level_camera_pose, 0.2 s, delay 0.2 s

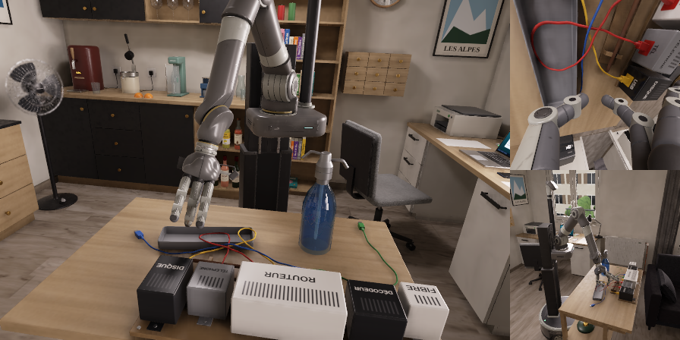R -159 436 760, -20 91 -37, 12 -36 -93, 22, tips 0 -23 176, 30 122 159, 0 22 178, -30 124 157. Base. Camera 1354, 1 36 93, 100 -4 0
R460609440480591463512464407022t500500500i500500500m500500500r500500500 B500500500

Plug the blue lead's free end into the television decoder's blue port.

R437614449485598486464482409023i500503497r500501500
